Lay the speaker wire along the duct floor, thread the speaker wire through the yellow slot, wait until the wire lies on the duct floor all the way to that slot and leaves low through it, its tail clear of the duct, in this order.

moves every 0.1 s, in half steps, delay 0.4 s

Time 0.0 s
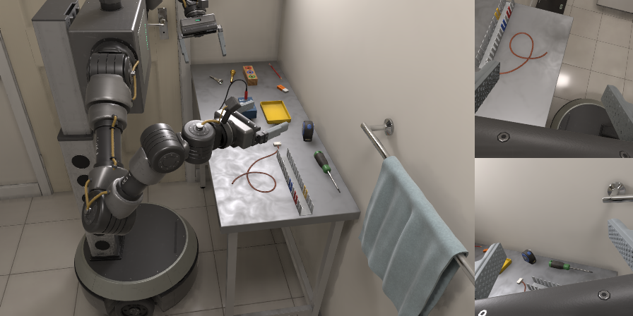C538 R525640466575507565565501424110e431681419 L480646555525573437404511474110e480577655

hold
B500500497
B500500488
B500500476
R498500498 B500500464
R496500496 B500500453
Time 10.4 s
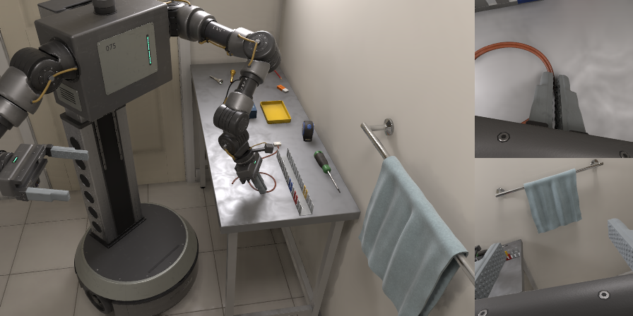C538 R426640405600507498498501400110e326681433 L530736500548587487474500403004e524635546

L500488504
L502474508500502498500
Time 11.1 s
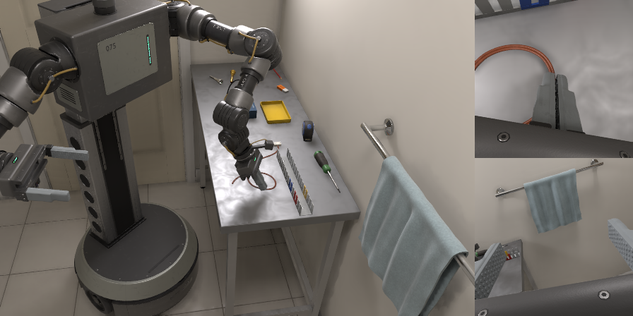C538 R426640405600507498498501400110e326681433 L530731502549586486473500404001e525631548

L518408553500508496500e510406553
L519408557500508494500e503398558
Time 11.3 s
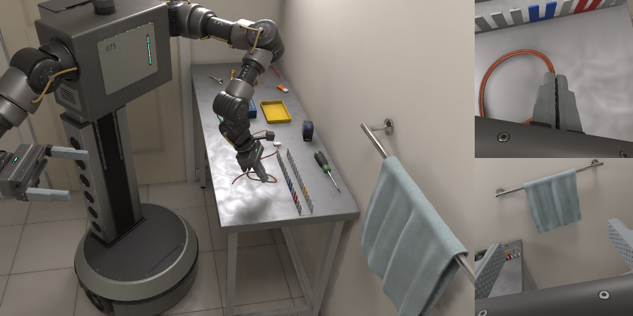C538 R426640405600507498498501400110e326681433 L531722505549586485472500404001e527624551

L519410559498510494500e505412570
L521410559498510494500e508424584
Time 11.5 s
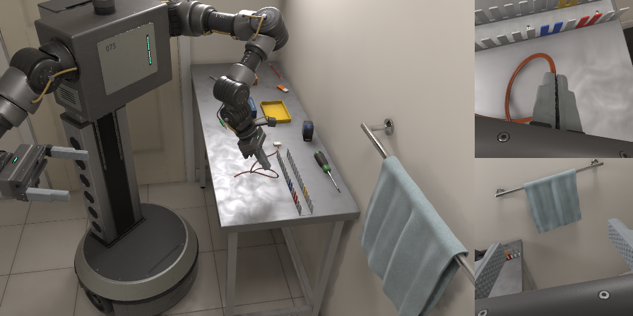C538 R426640405600507498498501400110e326681433 L532714508550585484471499404001e528620554

L521410559498510496500e506434594
L521410559498510496500e503440604
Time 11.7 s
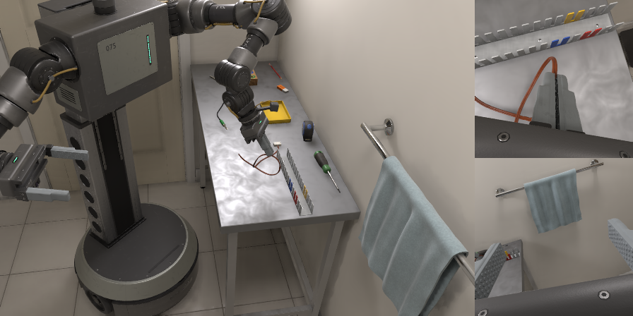C538 R426640405600507498498501400110e326681433 L534704514551584482468500405001e529610560

L521412559500510496500e497444608
L525416555500510496500
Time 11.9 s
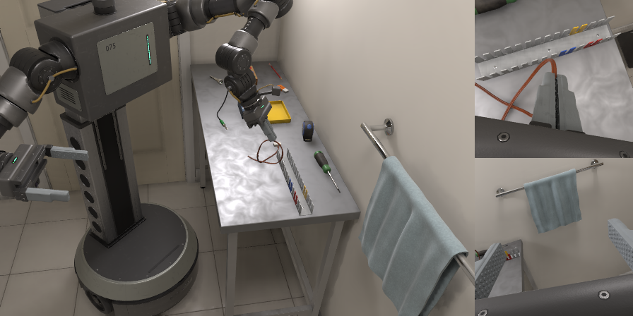C538 R426640405600507498498501400110e326681433 L536694520553582479464499407001e530600567

L532426550498512496500
L546444540498514496500
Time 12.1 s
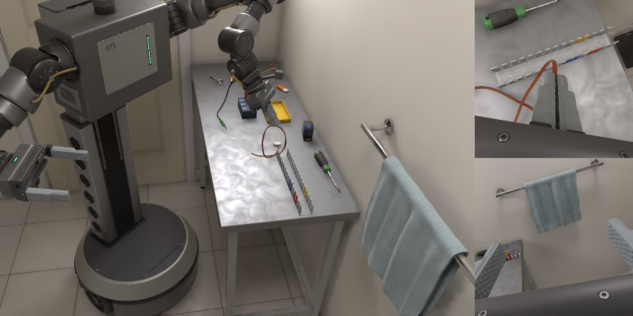C538 R426640405600507498498501400110e326681433 L539682528553581476460499409001e531589584

L561464529500514498500
L572488507500516500500
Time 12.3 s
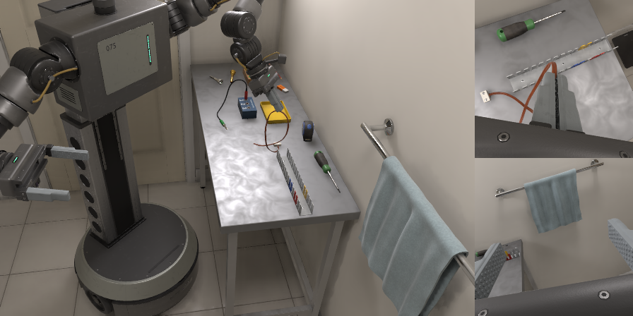C538 R426640405600507498498501400110e326681433 L542672535554580473456500410001e530584597

L575508485500518500500
L572524463500518500500
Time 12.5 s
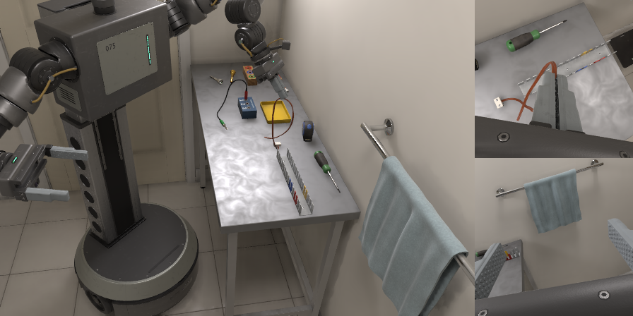C538 R426639405600507498498501400110e326681433 L546666539553579470451500413001e531584610

L565534447500516500500
L553542436502514502500
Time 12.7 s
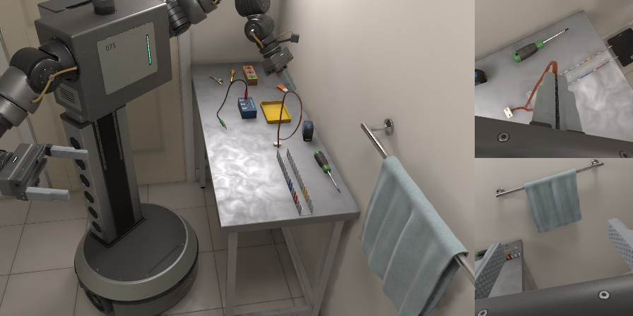C538 R426639406600507498498501400110e326681433 L554664541551579467446500416001e532588618

L543550432502514502500
L533556427502512502500
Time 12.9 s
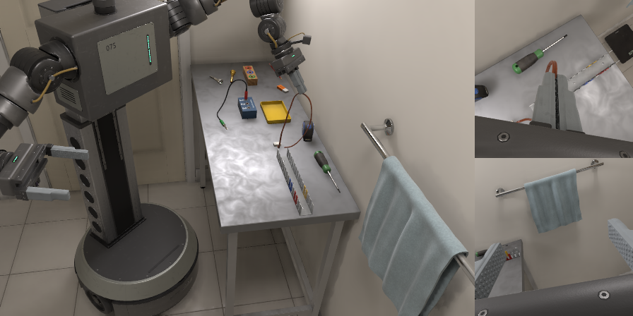C538 R426639406600507498498501400110e326681433 L562666537548580464440500420001e535594620

L523560427502510502500
L509562430502508502500
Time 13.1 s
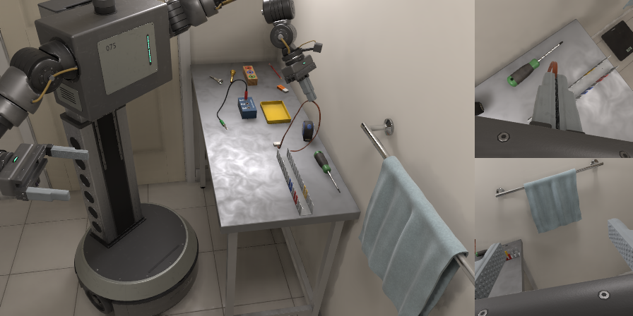C538 R426639405600507498498501400110e326681433 L568671531546580462436500423001e537598616

L497560432504506502500
L487560433504504504500e500528420
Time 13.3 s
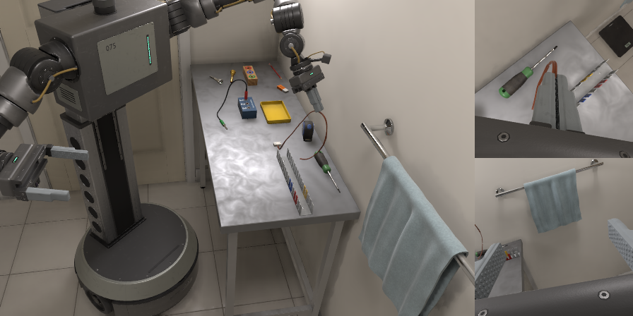C538 R426640405600507498498501400110e326681433 L572677523543581461433500426001e539602609

L479562437502500504500e496528420
L477562443502498502500e493532426
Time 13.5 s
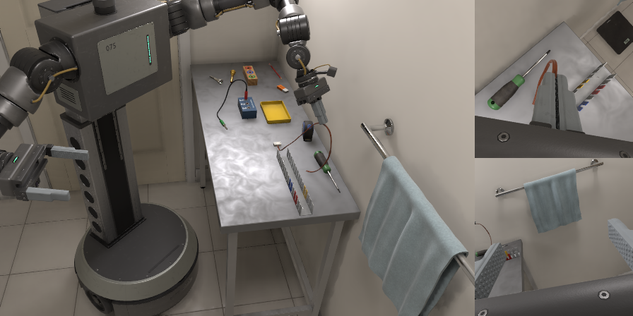C538 R427640405600507498498501400110e326681433 L574683516541582460430500428001e540606602

L476562449502496502500e493540434
L476562455502494504500
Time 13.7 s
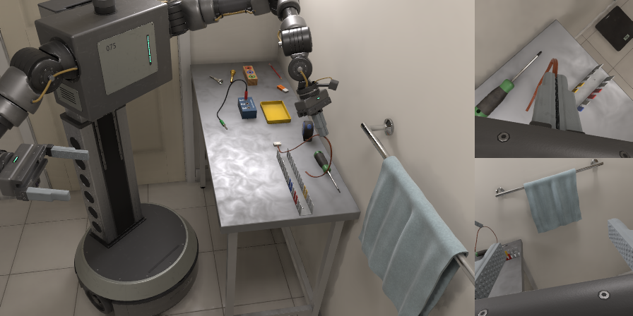C538 R426640405600507498498501400110e326681433 L573690509539584461429500430001e541610593

L476562463502492504500
L479556469502492502500
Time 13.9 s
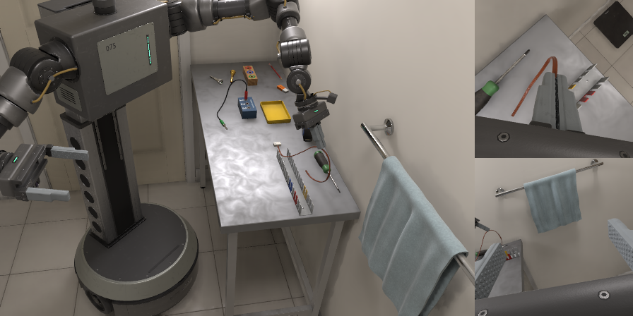C538 R426640405600507498498501400110e326681433 L571695504538584462430500429001e540611589

L483546475502494502500
L487532483502496500500
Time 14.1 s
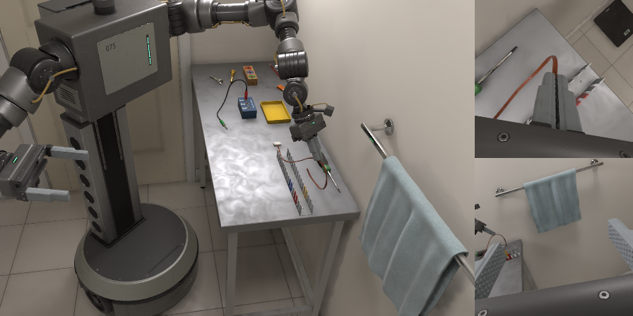C538 R426640405600507498498501400110e326681433 L568704497538585464431500427001e539618578

L490520490502496500500
L496510496
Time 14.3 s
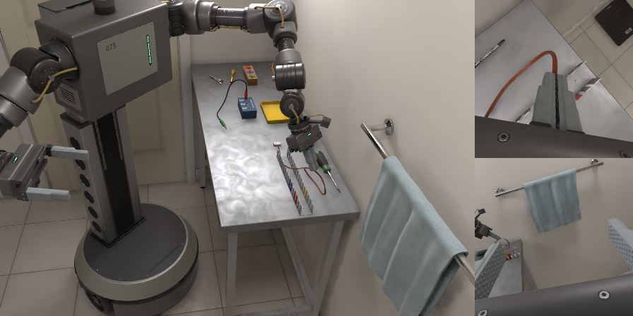C538 R426640405600507498498501400110e326681433 L566709494538586466433500426001e538620575

hold
hold
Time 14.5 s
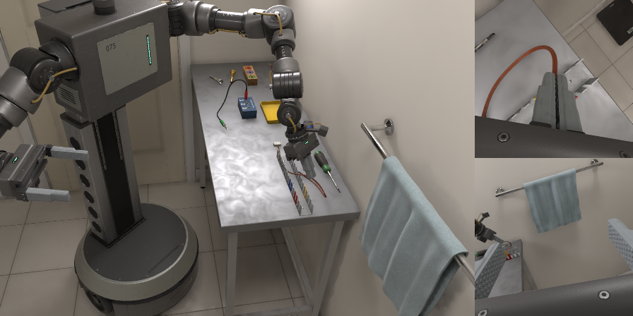C538 R426640405600507498498501400110e326681433 L565713492538586467434500424001e537624570

hold
hold
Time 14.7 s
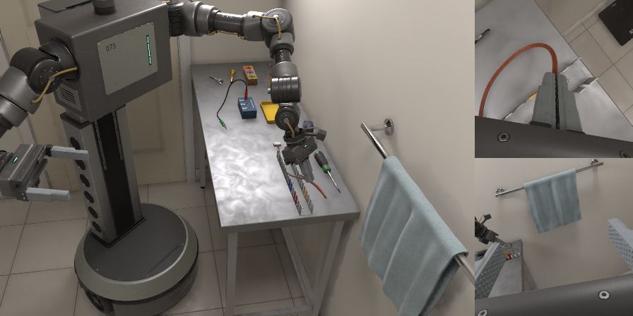C538 R426640405600507498498501400110e326681433 L564715491538587468436500424001e536626567

L500504502498494500500
L500508504498488500500
L500516504500478500500
L502522504500470500500
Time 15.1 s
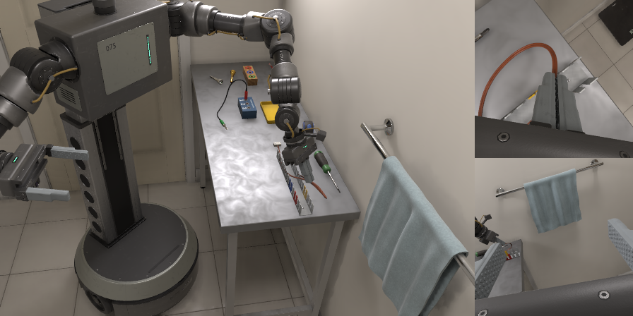C538 R426640405600507498498501400110e326681433 L564715491538587468436500424001e536626567

L502524506500466500500
L504520508500464500500
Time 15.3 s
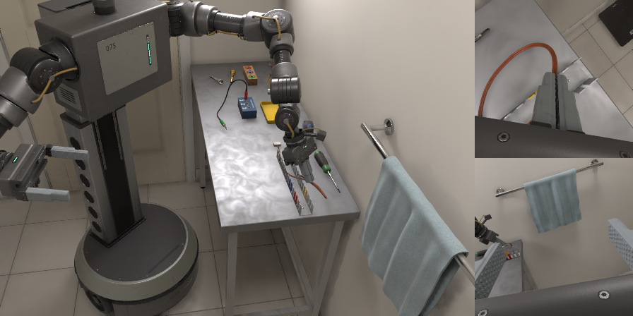C538 R426640405600507498498501400110e326681433 L564716491539586469438500422001e536627567

L506520508500462500500
L512516509500462500500
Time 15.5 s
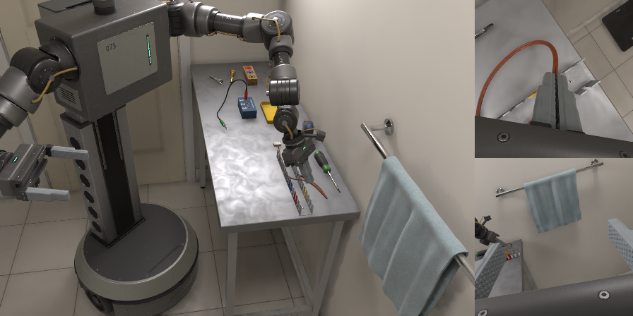C538 R426639405600507498498501400110e326681433 L564717491541586471443500418001e535628566

L512516511500464500500
L512516511500466500500
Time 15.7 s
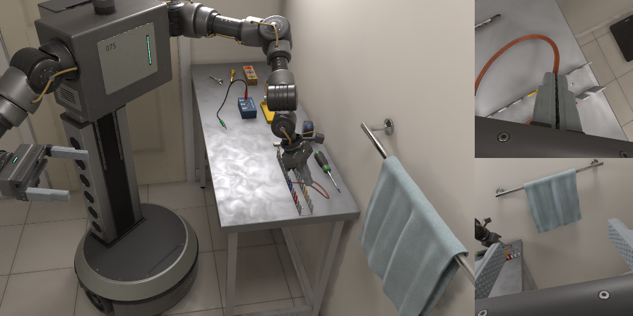C538 R426640405600507498498501400110e326681433 L565720492545586476454499411001e534630562

L512518511502468500500
L514518509502472500500
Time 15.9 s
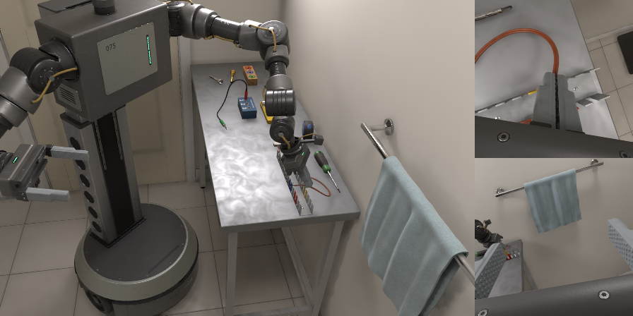C538 R426640405600507498498501400110e326681433 L565722493548586485471499404001e531634557

L514520509500478500500
L512522509500486500500
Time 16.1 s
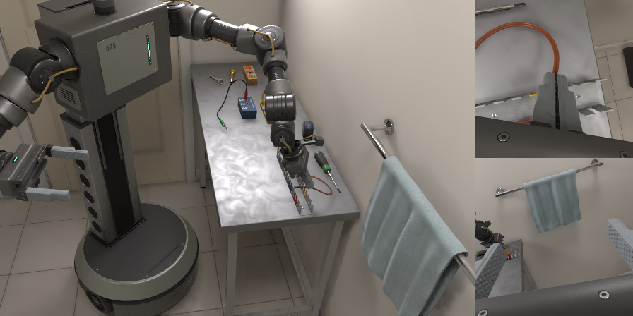C538 R426640405600507498498501400110e326681433 L567724494549587491484499401001e529637554

L514522507500490498500
L514522505500494498500
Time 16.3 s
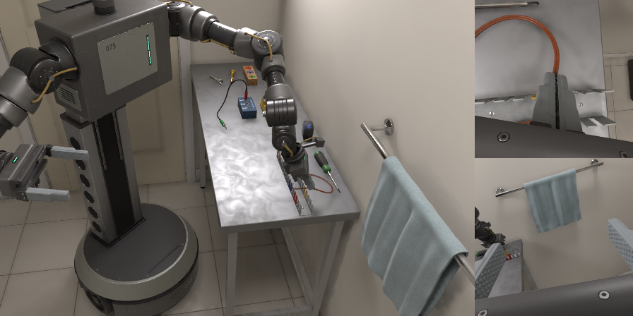C538 R426640405600507498498501400110e326681433 L568726495550587497496500400001e526640550

L512522505
L510520504
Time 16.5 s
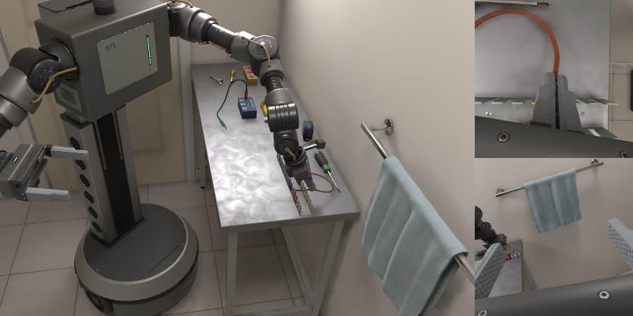C538 R426640405600507498498501400110e326681433 L569728496550587500502499400001e525641549

L508516502500498500500
L506510500500498500525
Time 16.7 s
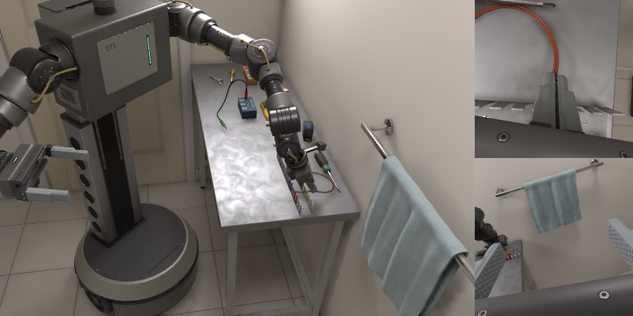C538 R426640405600507498498501400110e326681433 L571730497550587502506500400001e524643548

hold
L500502500
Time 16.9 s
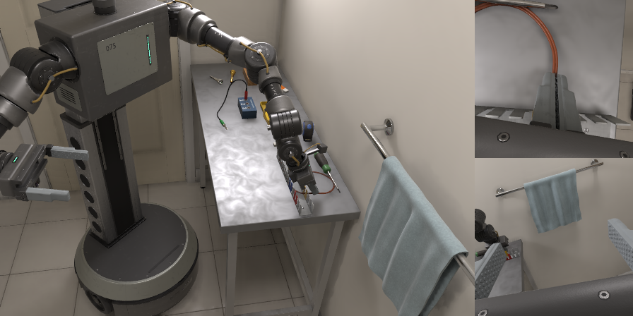C538 R426640405600507498498501400110e326681433 L572734497550587503507500400001e523646547

hold
hold
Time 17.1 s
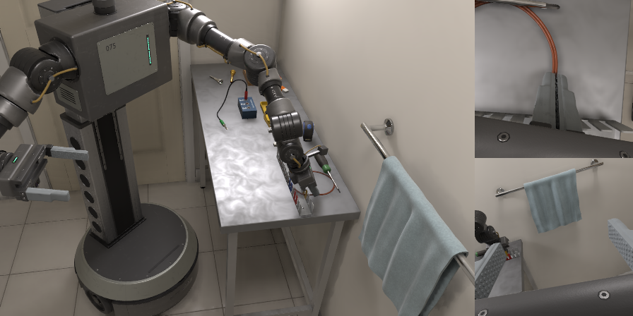C538 R426640405600507498498501400110e326681433 L573735497550587504508500400001e522647546

hold
hold
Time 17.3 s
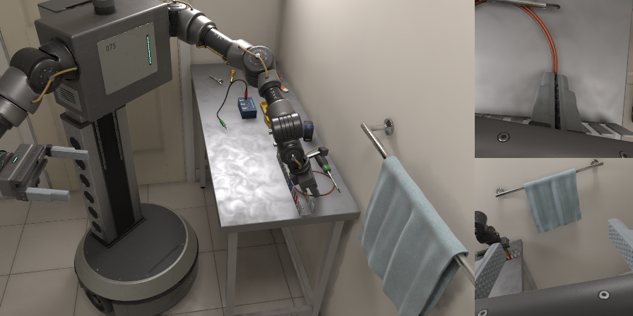C538 R426640405600507498498501400110e326681433 L573735497550587504508500400015e522647546

hold
L500490502500502500500
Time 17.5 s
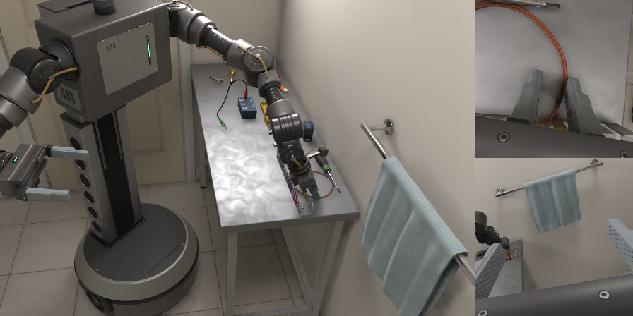C538 R426640405600507498498501400110e326681433 L573735497550586504508500400025e522648546

L500480504
L497468514
L497460526500502500500e529456529
L494458546e540452550
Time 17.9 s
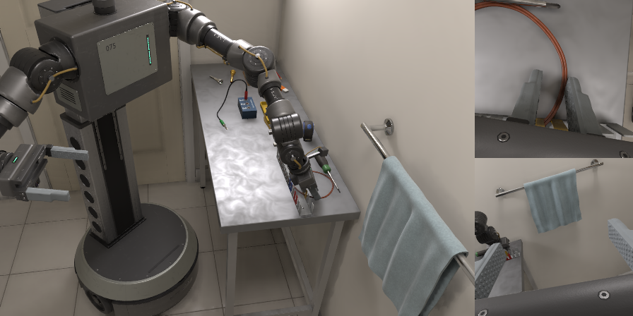C538 R426640405600507498498501400110e326681433 L573735497550586504508500400025e522648546

L491462564500500502500
L488468580500498502500
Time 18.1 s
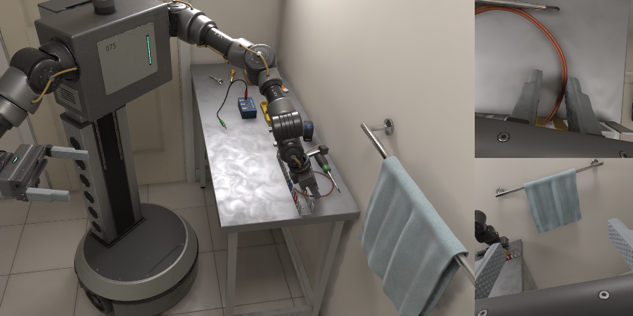C538 R426640405600507498498501400110e326681433 L573733498550586503507500400025e525644549

L488476590
Re500500498 L488482586502496500500e533472572
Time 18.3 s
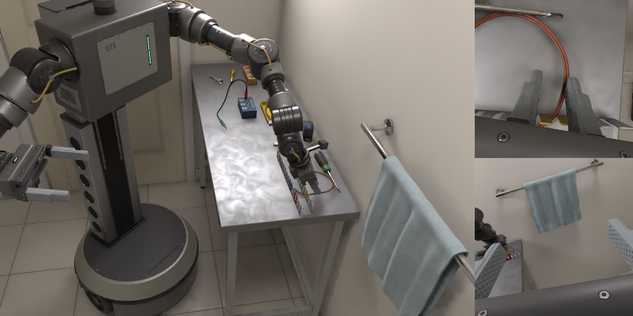C538 R426640405600507498498501400110e326681433 L573728501550586503506500400025e529639554

L491484574e520464549
L492488552e512472533
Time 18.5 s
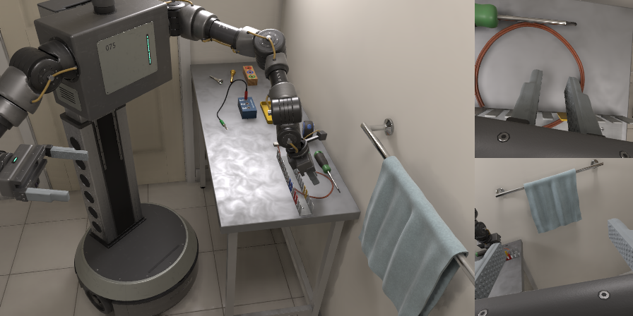C538 R426640405600507498498501400110e326681433 L572725507550586502506499400025e532636558

L495492532500498502500e509486524
L497498516
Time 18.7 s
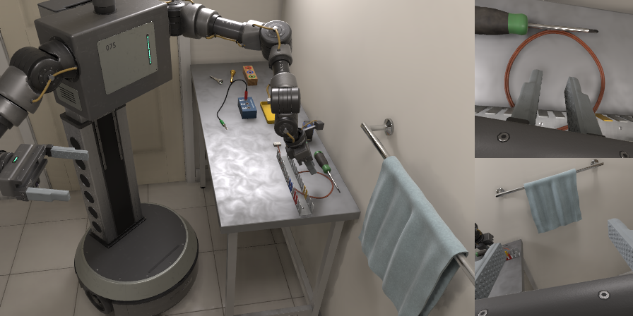C538 R426640405600507498498501400110e326681433 L570722519550587503507499400025e538632571

hold
hold
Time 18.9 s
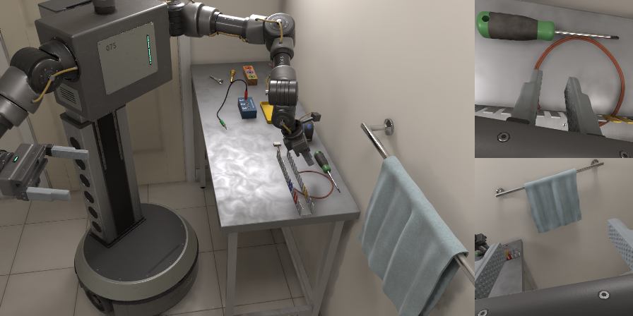C538 R426639405600507498498501400110e326681433 L569720526550586504508500400025e539628575

L500500500
hold
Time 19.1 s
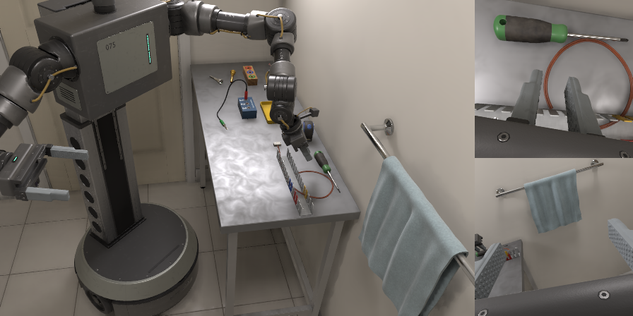C538 R426640405600507498498501400110e326681433 L568719529550587504508499400025e540628577

L500506500500496500500
L500512500500490500497
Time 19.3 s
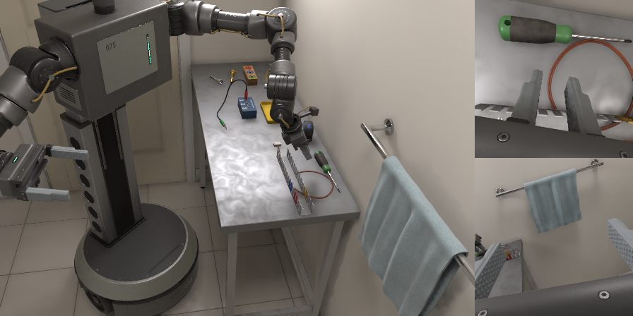C538 R426640405600507498498501400110e326681433 L568719529550587504508499400025e540628577

L500524500502484500500
L500532498502480498500
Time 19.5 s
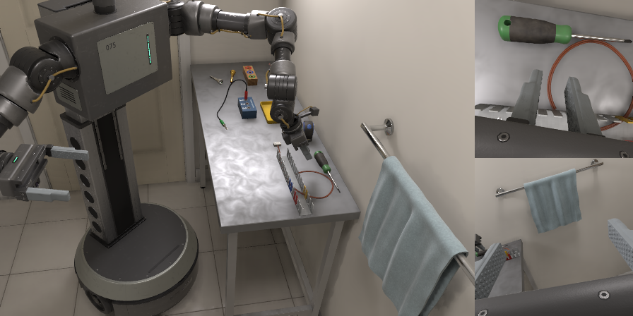C538 R426640405600507498498501400110e326681433 L568719529550587504508500400025e540628577

L498540498500480498500
L498540500500484500500
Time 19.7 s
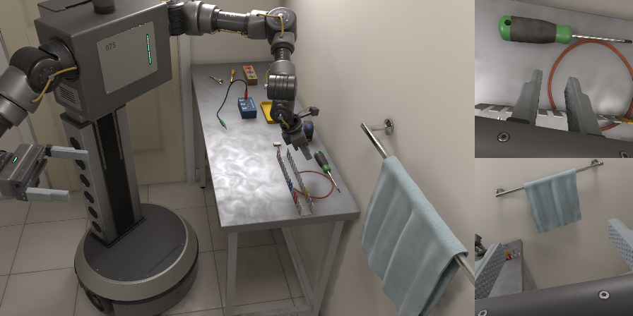C538 R426639405600507498498501400110e326681433 L568720529549587504510500400025e540628577

L498540500500490500500
L500534500
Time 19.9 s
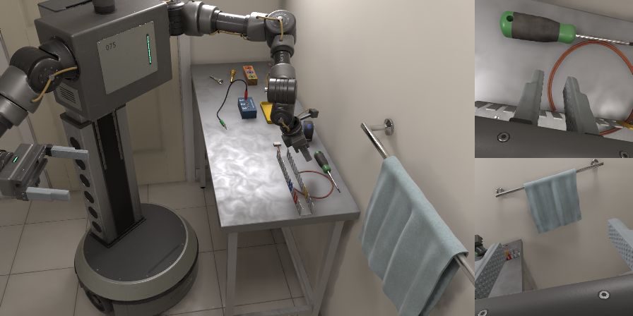C538 R426639405600507498498501400110e326681433 L568723529549587509518500402022e538632572

L500526500
L500520502500500500500
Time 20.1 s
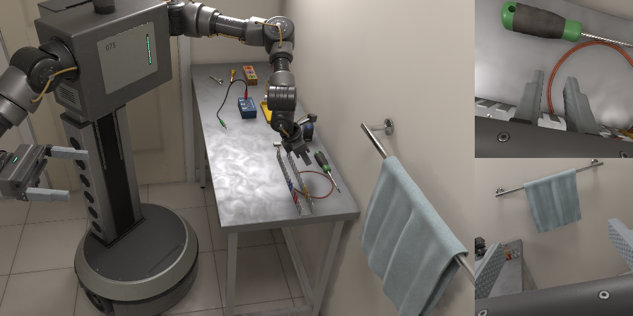C538 R426640405600507498498501400110e326681433 L568728528548587513525500403022e537636569

L500514500
L500508500
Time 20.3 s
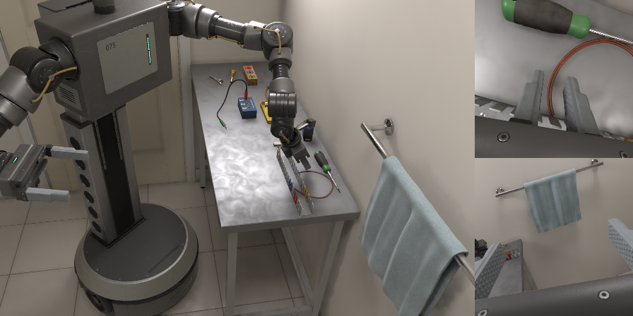C538 R426640405600507498498501400110e326681433 L568731528548587514527500404022e537637569

hold
hold
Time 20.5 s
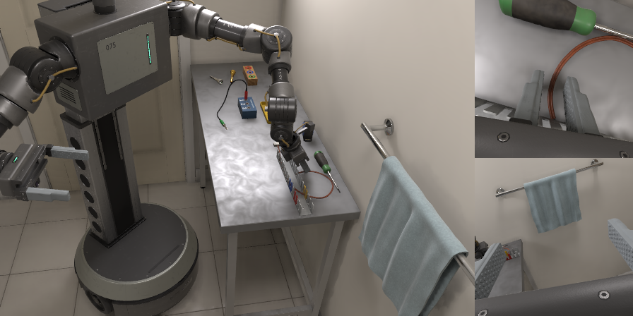C538 R426640405600507498498501400110e326681433 L568734528548587514527500404022e536640568

L500500502500500500497
hold
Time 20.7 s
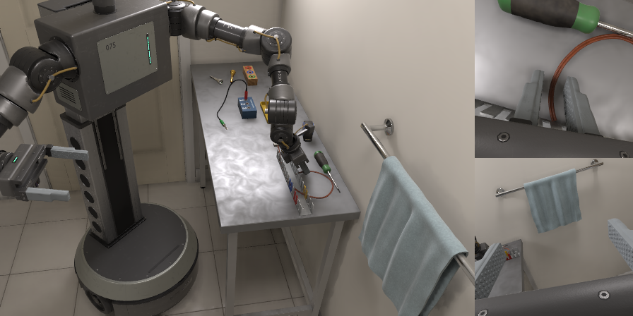C538 R426640405600507498498501400110e326681433 L568736528548587514528500404022e536641568

L500500500
L500500500500500500497
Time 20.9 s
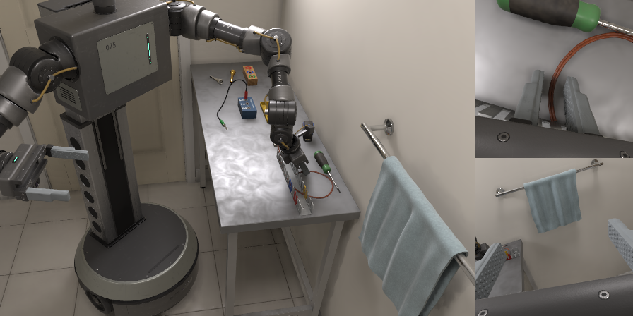C538 R426640405600507498498501400110e326681433 L568736528548587514528500404022e536641568

hold
L500500500500500500497
hold
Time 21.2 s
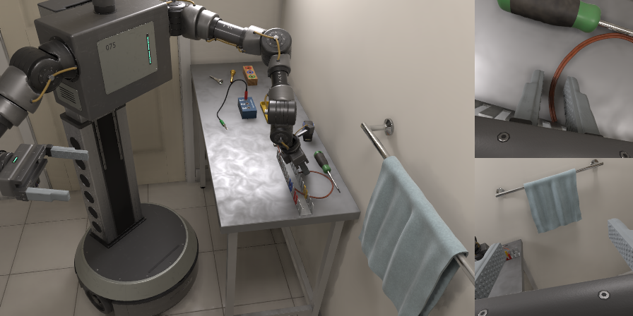C538 R426640405600507498498501400110e326681433 L568736529548586514528500404020e536641568

L500500500500500500497
hold
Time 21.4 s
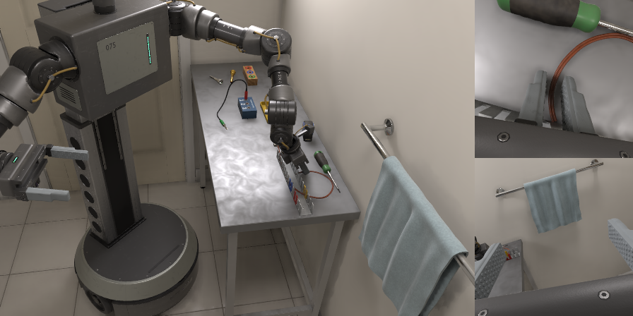C538 R426640405600507498498501400110e326681433 L568736528548586514528500404017e536641568

L500500500500500500497
hold
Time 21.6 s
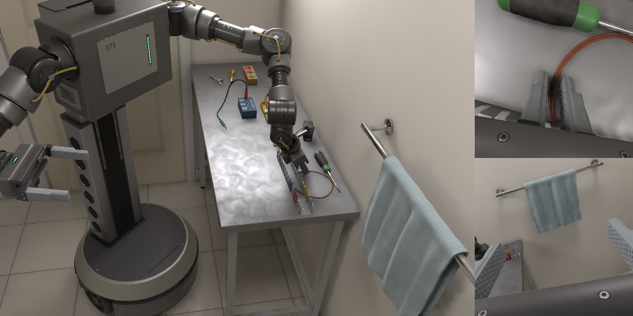C538 R426640405600507498498501400110e326681433 L568736528548586514528500404014e536641568

L500500502500500500497
hold
